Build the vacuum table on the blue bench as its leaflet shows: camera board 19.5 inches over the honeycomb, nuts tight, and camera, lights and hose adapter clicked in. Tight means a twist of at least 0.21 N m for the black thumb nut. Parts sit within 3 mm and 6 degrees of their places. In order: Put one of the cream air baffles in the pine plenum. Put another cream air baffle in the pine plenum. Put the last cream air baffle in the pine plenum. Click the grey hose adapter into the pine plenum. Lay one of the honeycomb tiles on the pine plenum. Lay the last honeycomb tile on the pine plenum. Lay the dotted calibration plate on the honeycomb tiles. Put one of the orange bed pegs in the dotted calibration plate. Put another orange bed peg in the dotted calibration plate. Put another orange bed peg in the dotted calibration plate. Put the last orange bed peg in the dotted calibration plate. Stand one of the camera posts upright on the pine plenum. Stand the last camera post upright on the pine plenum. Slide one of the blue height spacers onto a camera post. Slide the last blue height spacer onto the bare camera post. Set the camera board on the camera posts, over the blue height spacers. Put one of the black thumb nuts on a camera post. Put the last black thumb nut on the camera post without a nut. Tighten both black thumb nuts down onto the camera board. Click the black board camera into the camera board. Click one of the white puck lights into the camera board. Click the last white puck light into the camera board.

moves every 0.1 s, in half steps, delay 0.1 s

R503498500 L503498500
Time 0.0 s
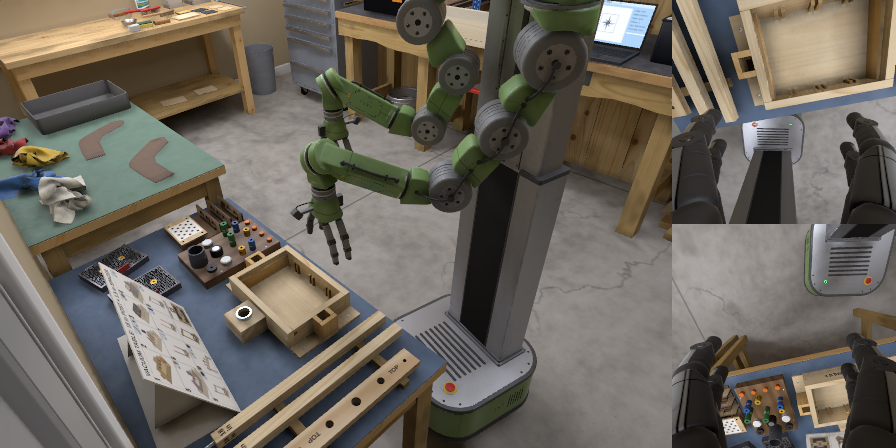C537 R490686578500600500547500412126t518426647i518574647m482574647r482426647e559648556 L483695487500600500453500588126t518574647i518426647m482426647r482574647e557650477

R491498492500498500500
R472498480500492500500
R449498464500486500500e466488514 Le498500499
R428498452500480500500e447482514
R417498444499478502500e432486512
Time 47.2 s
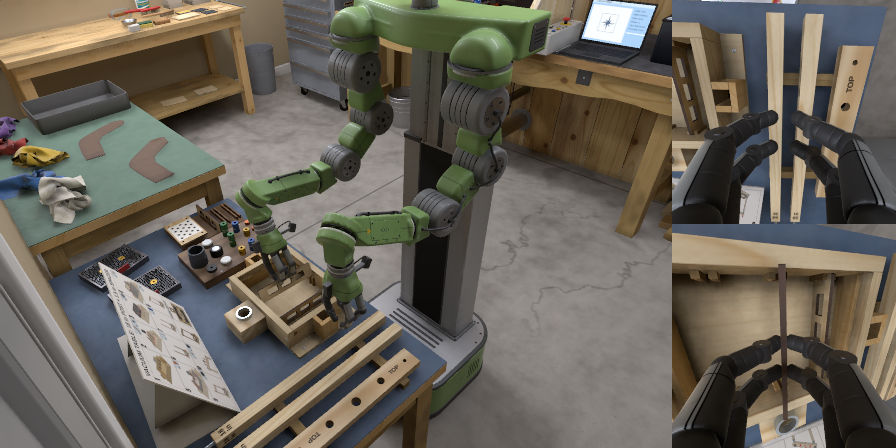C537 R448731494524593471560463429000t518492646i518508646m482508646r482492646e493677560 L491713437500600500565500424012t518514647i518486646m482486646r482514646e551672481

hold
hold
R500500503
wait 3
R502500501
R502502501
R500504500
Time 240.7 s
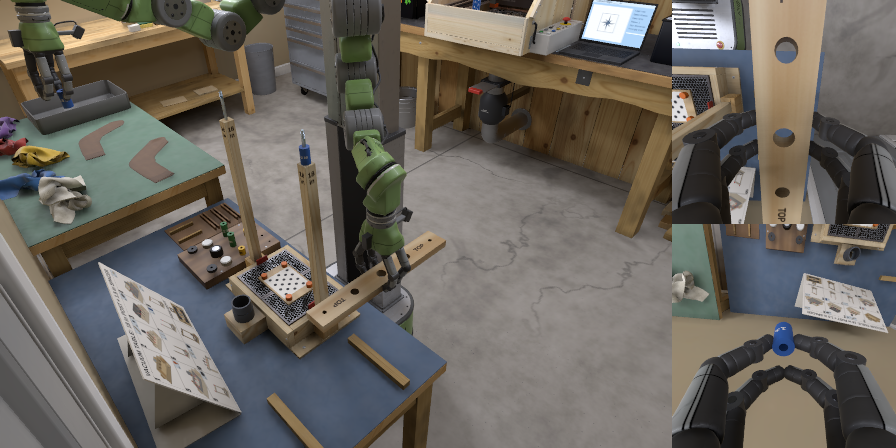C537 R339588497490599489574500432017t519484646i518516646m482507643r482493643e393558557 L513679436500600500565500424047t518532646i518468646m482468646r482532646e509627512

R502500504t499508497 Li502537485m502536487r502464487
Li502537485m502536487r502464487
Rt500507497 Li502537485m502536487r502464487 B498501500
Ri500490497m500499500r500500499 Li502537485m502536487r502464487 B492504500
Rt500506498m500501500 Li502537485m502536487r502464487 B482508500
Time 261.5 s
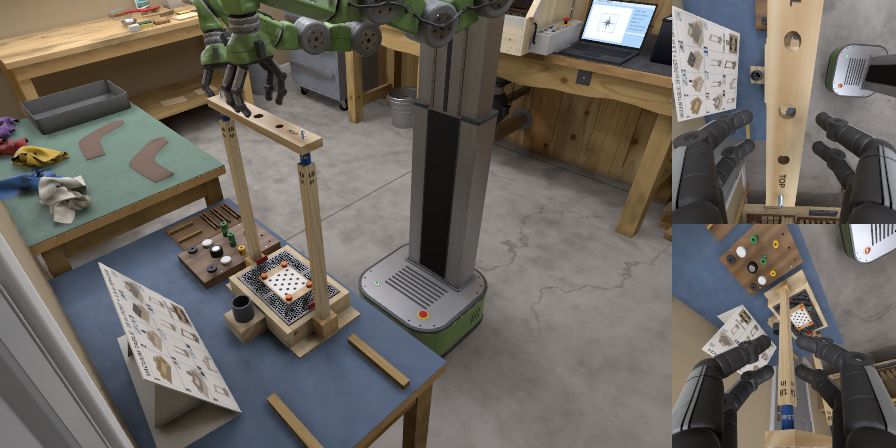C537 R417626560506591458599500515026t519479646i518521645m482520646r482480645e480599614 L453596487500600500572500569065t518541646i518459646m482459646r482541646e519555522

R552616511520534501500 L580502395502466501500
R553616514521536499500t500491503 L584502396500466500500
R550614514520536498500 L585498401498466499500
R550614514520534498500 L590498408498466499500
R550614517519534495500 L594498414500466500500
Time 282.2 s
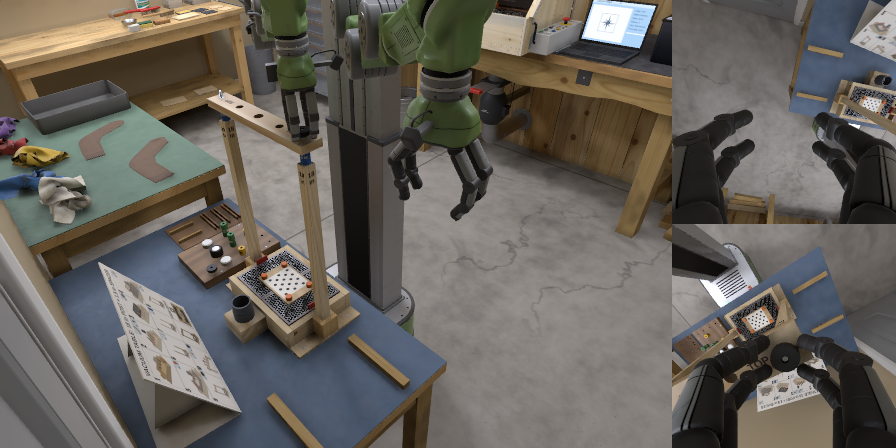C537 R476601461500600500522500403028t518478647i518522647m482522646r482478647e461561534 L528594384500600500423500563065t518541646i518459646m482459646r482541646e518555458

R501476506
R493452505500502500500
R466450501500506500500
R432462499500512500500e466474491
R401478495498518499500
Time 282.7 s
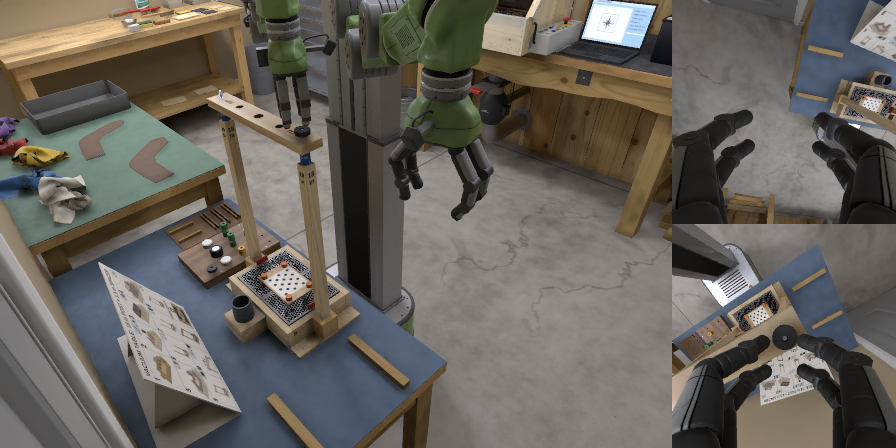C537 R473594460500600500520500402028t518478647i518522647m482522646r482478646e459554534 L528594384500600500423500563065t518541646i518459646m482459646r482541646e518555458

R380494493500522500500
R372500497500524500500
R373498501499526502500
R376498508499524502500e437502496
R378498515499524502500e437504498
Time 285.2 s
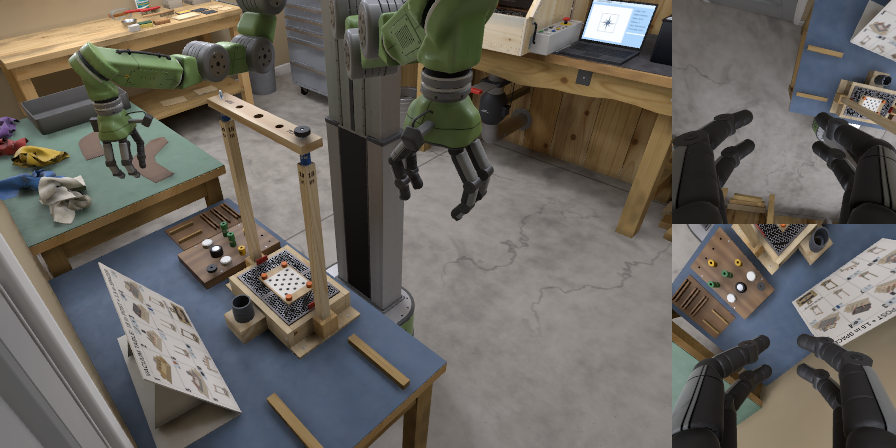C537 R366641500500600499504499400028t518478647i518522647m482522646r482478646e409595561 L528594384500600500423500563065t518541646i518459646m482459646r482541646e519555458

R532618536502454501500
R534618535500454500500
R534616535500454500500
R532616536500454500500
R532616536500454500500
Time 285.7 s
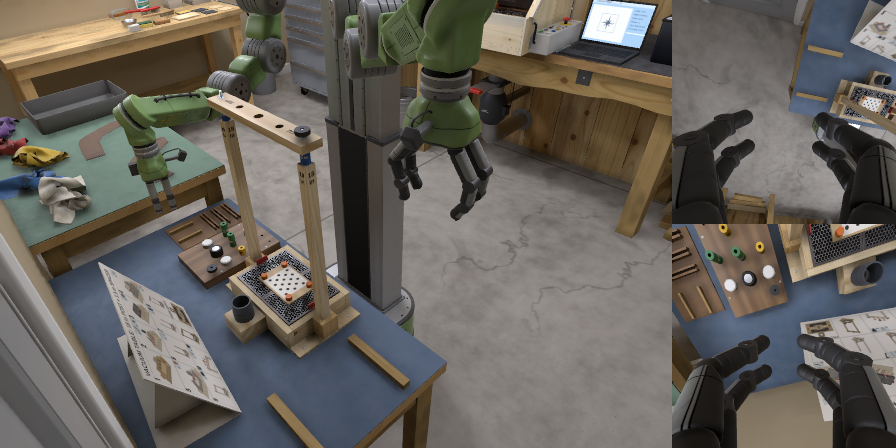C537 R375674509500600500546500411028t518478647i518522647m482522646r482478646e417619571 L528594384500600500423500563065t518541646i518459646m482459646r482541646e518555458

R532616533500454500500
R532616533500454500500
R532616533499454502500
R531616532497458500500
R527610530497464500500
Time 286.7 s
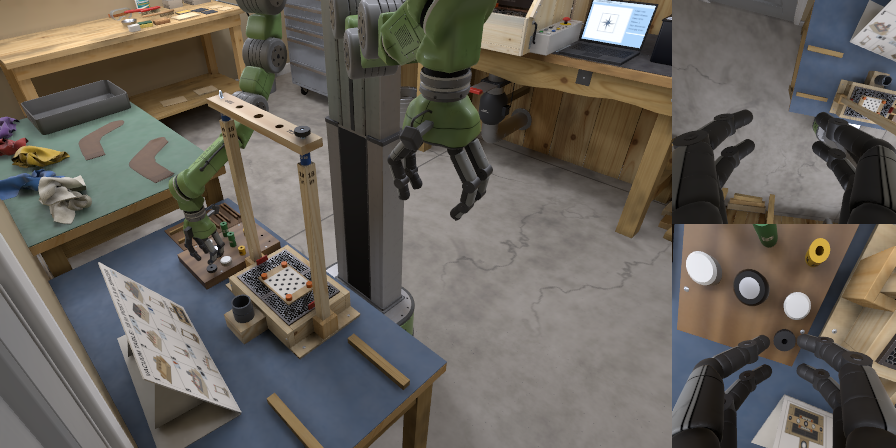C537 R387730521500600500589500454028t518478647i518522647m482522646r482478646e426638582 L528594384500600500423500563065t518541646i518459646m482459646r482541646e518555458

hold
R500498503
hold
hold
hold
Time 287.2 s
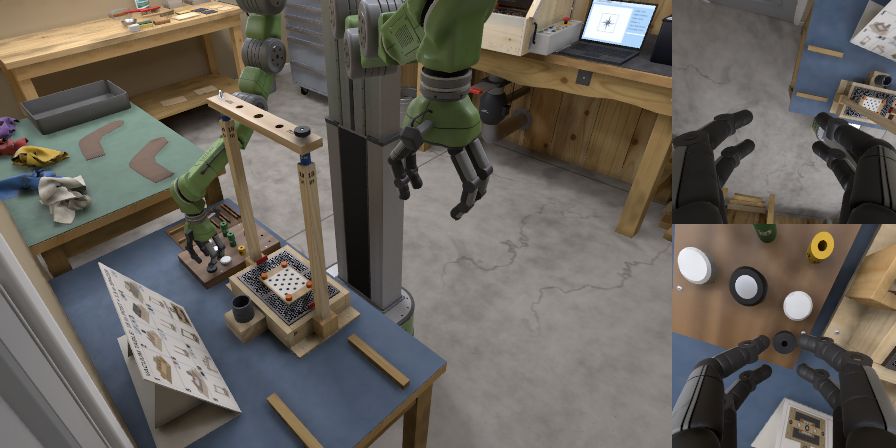C537 R387731521500600500589500454028t518478647i518522647m482522646r482478646e426638581 L528594384500600500423500563065t518541646i518459646m482459646r482541646e518555458

R500498500
R501500498
R501500498
hold
hold
R502512504
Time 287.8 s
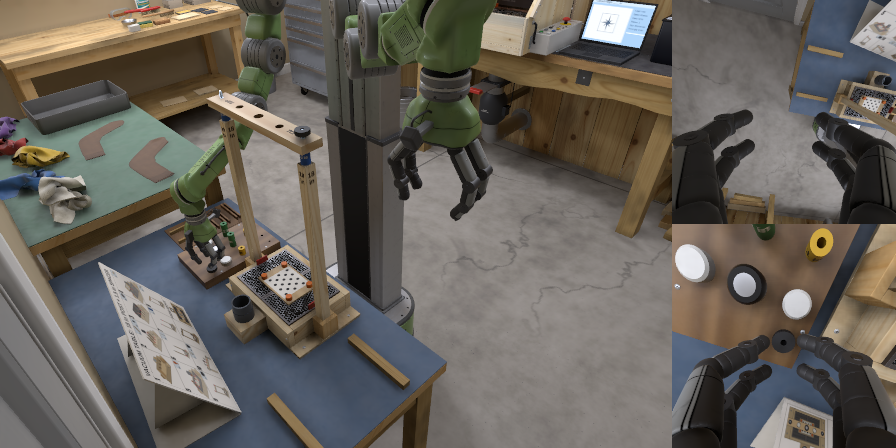C537 R387732520500600500589500454028t518478647i518522647m482522646r482478646e425638580 L528594384500600500423500563065t518541646i518459646m482459646r482541646e518555458

R501526506
R501532506
R500530503
R500526503
R500520503
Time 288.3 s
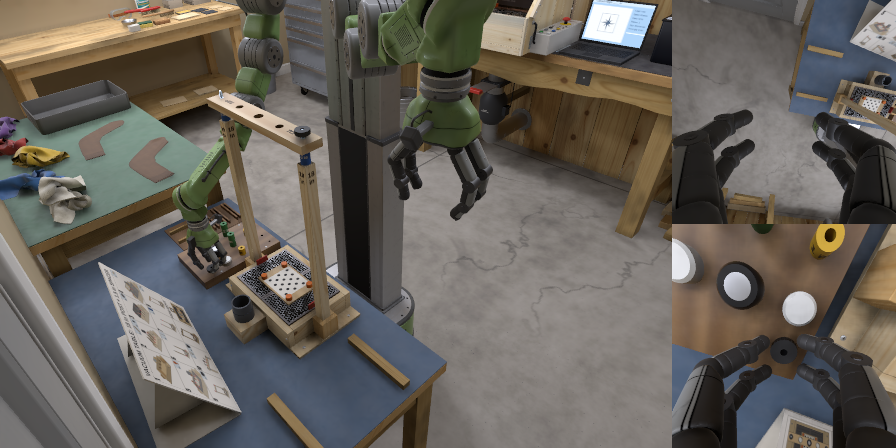C537 R387738521500600500589500454028t518478647i518522647m482522646r482478646e423638578 L528594384500600500423500563065t518541646i518459646m482459646r482541646e518555458

hold
hold
hold
hold
Rt500503500i500497500m500498500r500502500 Lt501497500i500503500m500503500r500497500
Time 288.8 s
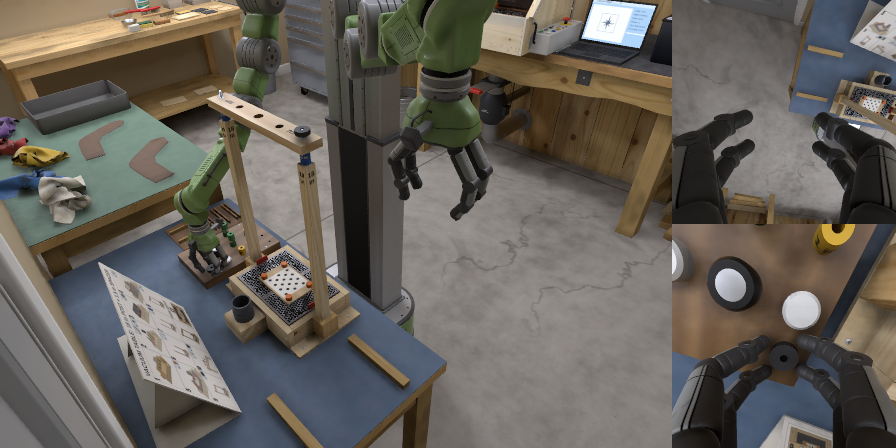C537 R387741521500600500589500454028t518478647i518522647m482522646r482478646e423637576 L528594384500600500423500563065t518541646i518459646m482459646r482541646e518555458

Rt500505500i500495500m500495500r500504500 Lt501491500i500509500m500508500r500491500
Rt500505500i500494500 Lt500488500i500512500m500512500r500488500
Rt500505500i500494500m500495500r500504500 Lt500488500i500512500m500512500r500488500
Rt500504500m500495500r500504500 Lt500489500i500511500m500512500r500488500
Rt500503500i500497500r500504500 Lt500497500i500506499m500506499r500494499
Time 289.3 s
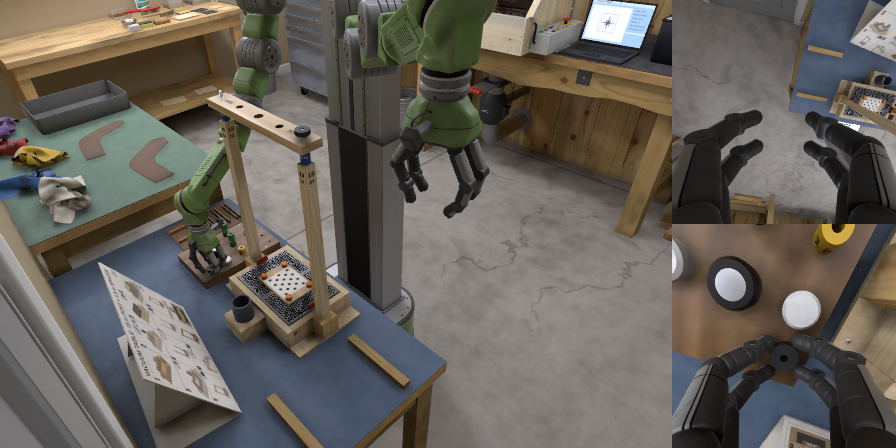C537 R387741521500600500589500454016t518484647i518516647m482517646r482482646e423637576 L528594384500600500423500563041t518528646i518471646m482470647r482529646e518555458

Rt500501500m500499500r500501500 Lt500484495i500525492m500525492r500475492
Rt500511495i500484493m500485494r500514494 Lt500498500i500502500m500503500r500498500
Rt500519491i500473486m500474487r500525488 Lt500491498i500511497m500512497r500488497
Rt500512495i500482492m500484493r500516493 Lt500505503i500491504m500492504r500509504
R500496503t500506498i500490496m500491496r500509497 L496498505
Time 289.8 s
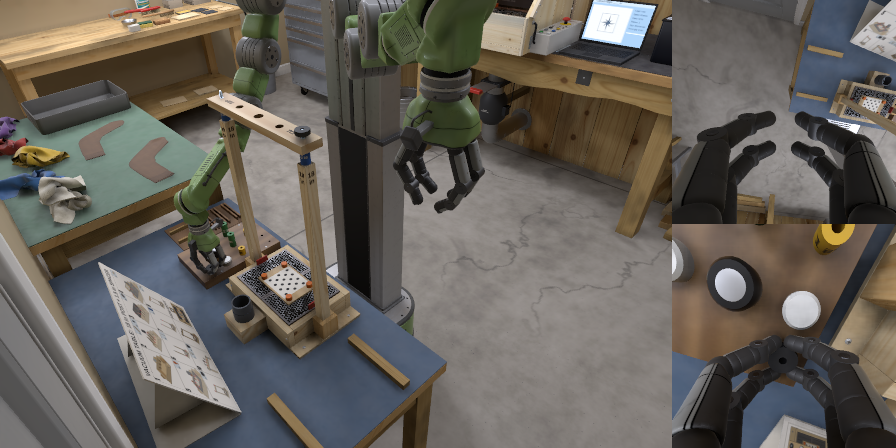C537 R387741521500600500589500454000t519492644i518507644m482508644r482489644e423637576 L528594384500600500423500563017t518517644i518485644m482485644r482515644e518555458

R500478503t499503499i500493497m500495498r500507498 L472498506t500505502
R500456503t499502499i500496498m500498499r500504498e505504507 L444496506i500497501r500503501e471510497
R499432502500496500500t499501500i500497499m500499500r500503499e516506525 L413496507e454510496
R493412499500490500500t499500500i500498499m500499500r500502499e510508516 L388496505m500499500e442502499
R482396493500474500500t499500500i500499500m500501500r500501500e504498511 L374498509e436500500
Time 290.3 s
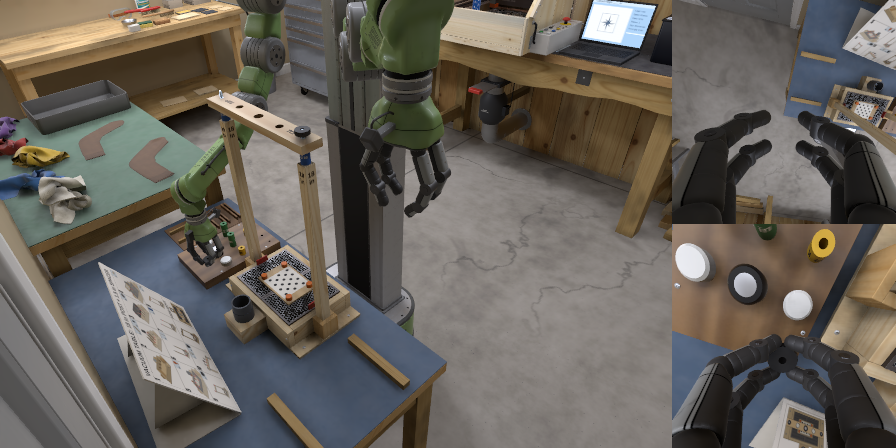C537 R387730521500600500590500456002t519490645i518509645m482509645r482488645e425638581 L513594384500600500423500563028t518522647i518478646m482479647r482522647e512556458

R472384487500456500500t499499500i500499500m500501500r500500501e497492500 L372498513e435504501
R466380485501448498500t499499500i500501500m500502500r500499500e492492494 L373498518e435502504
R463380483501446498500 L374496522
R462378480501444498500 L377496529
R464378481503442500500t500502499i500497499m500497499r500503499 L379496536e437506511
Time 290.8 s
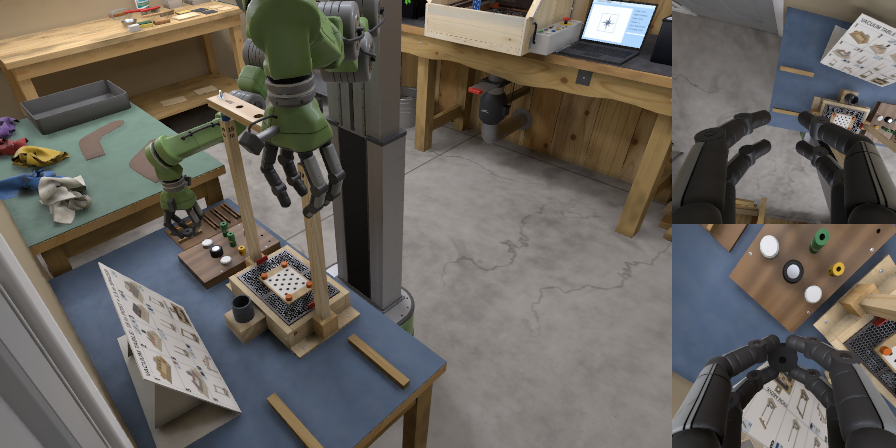C537 R379698516500600499600500497006t519488646i518510645m482512645r482486645e424637581 L478594388500600500423500563028t518522647i518478646m482478647r482522647e494555460

R464380484503444500500t500506498i500492497m500492497r500508497e479464475 L379496542e438510514
R463378483501444498500t500507497i500489496m500490496r500511496 L380498547
R463380483501444498500 L383498553
R461374481501444498500t499504498i500492497m500493497r500508497 L384494558
R463378483503444500500t499503499i500495498m500495499r500505498 L389498565
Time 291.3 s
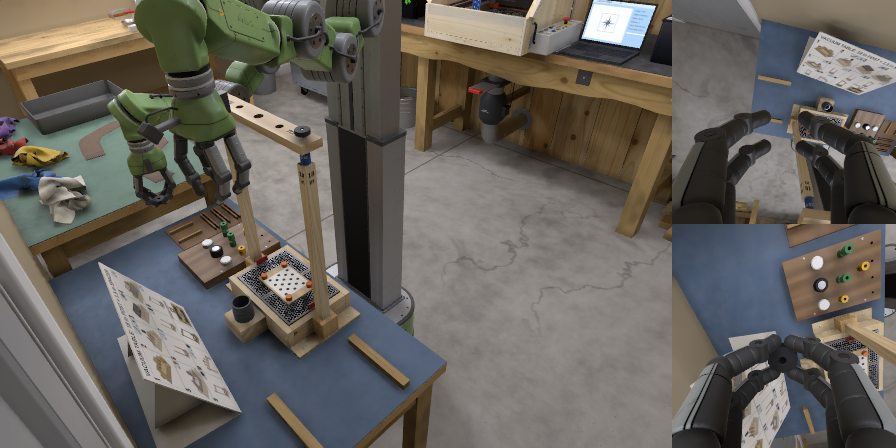C537 R369666511500600499588500548002t519490645i518508645m482510644r482488645e415625572 L445594399500600500423500563028t518522647i518478646m482478647r482522647e478555465

R463378483502444501500t499502499i500496498m500497499r500504498 L392498570
R464378484500444500500t499502499i500497499m500498499r500503499e476448476 L396496575e442516528
R466378485500444500500t499501499i500497499m500498499r500503499 L398496579
R464378484501446498500i500498499r500502499 L402498583
R467376484501446498500t500502499i500496498m500497499r500504499 L408496585
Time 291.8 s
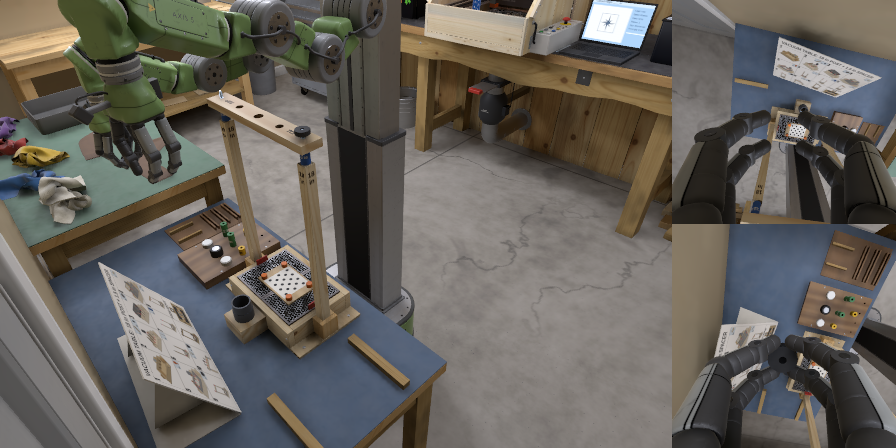C537 R358632505500600500551500586004t519489645i518509645m482511645r482487645e405602562 L415593418500600500423500563028t518522647i518478646m482478647r482522647e462555475

R468380485500446500500t500504499i500494498m500494498r500506498e481432482 L421498580e455498533
R467382487499448502500t500506498i500491497m500492497r500509497 L433498567
R472394487503452500500i500491496m500491496r500510496 L454498551
R476410488500460500500t499505498i500493497m500493497r500508497 L471498533
R483436492499472502500t499503499i500495498m500496498r500505498 L488498518
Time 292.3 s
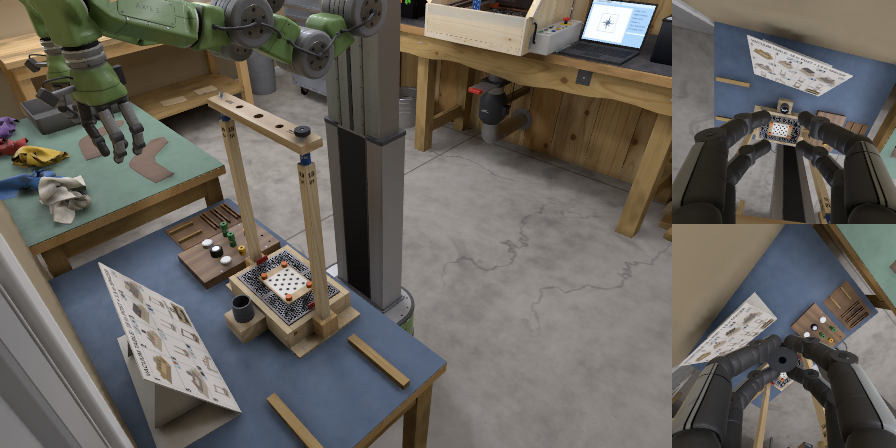C537 R349602501500600500505500600002t519490645i518508645m482510644r482488645e397569556 L396593435500600500423500563028t518522647i518478646m482478647r482522647e452553484

R493456497499480502500t499501500i500497499m500498500r500503499
R500478500i500498499m500499500r500502499
R503492503t499500499i500499499m500499500r500501499
Rt499500500i500500499m500501500r500501500
Rt500499500i500501500r500500501 L502500504
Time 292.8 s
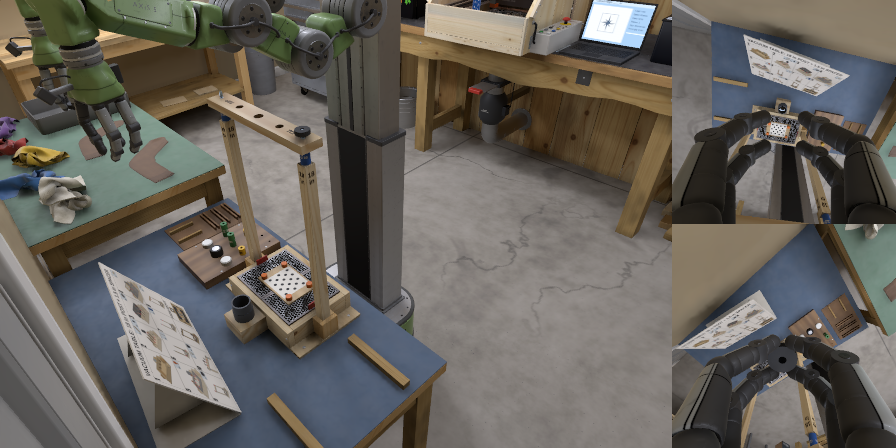C537 R347594499500600500492500600004t519489645i518509645m482511645r482487645e395559554 L395593436500600500423500563028t518522647i518478646m482478647r482522647e451553485

Rt500502499i500497499m500498499r500503499
Rt500505498i500493497m500493497r500508497
hold
Ri500493497 L505498504
R506498505 L506500502
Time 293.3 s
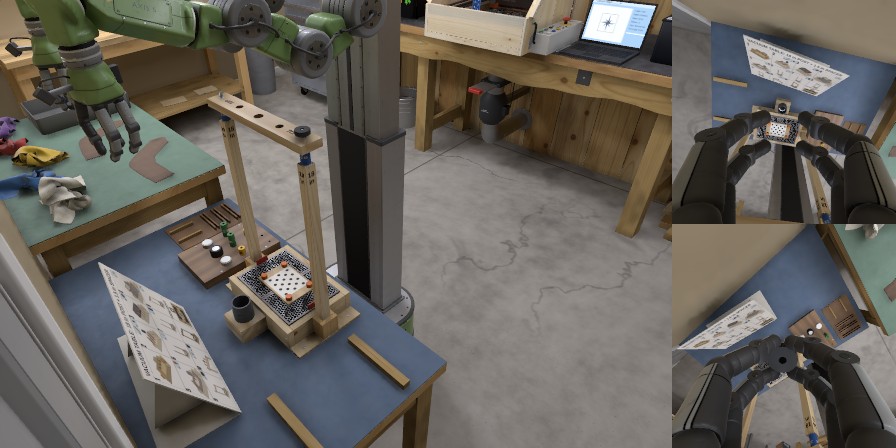C537 R347594499500600500493500600003t519490645i518509645m482510645r482488645e395560554 L395593436500600500423500563028t518522647i518478646m482478647r482522647e451553485

hold
Ri500494498m500495498r500506498
hold
hold
Rt499503499i500495498m500496499r500505498 L503498505 B498501500
R503498505 B491504500
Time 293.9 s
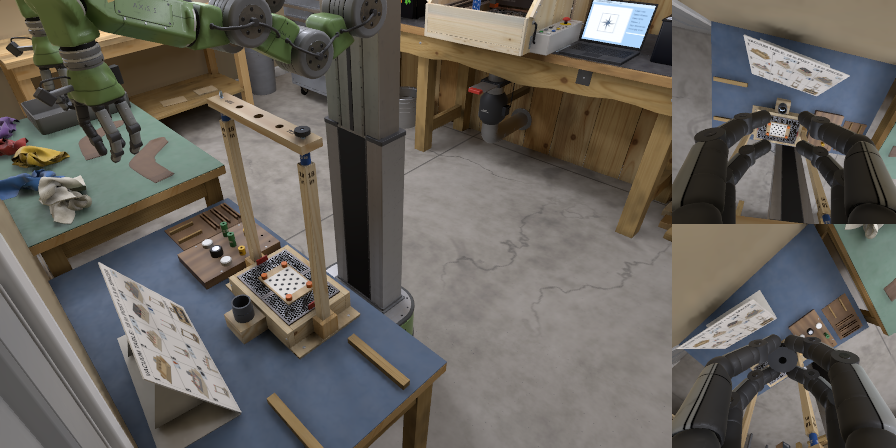C537 R347594499500600500493500600003t519490645i518509645m482510645r482488645e395560554 L395593436500600500423500563028t518522647i518478646m482478647r482522647e451553485

Rt499502499i500496498 B481508500
Ri500496499m500497499r500504499 B471512500
Ri500497499r500503499 B462516500
B454520500
B447523500
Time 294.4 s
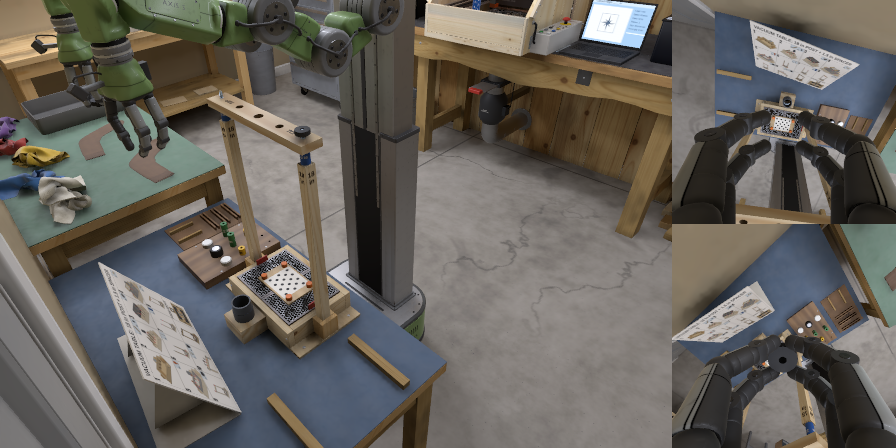C537 R361595504500600500493500600004t519489645i518509645m482511645r482487645e408559559 L409593441500600500423500563028t518522647i518478646m482478647r482522647e464553490

B443524500
B441525500
B440526500
B440526500
B442525501
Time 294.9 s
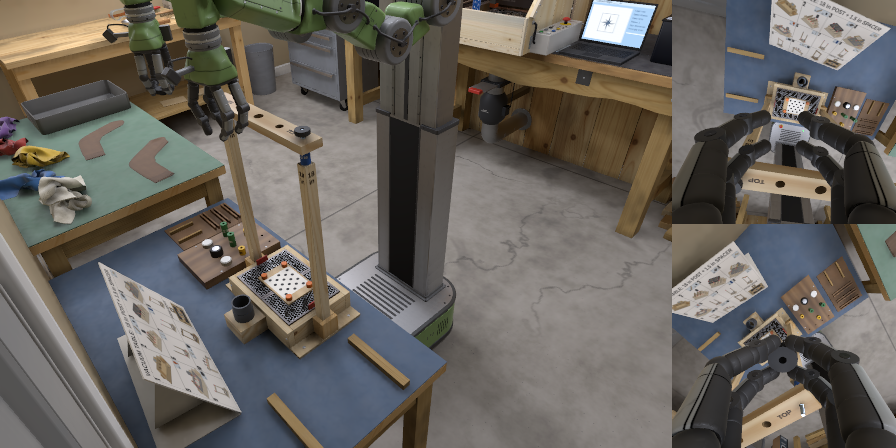C537 R396594514500600500493500600004t519489645i518509645m482511645r482487645e440560568 L444593451500600500423500563028t518522647i518478646m482478647r482522647e496553499

B446523501
B451520500
B458518500
B467515500
B476510500
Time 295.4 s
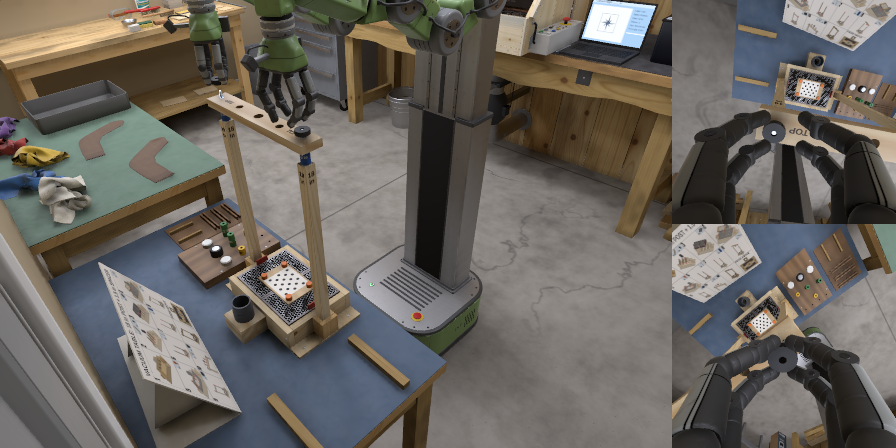C537 R425594523499600500493500600004t519489645i518509645m482511645r482487645e470560577 L473593460500600500423500563028t518522647i518478646m482478647r482522647e526553508

B486505500
hold
hold
hold
hold
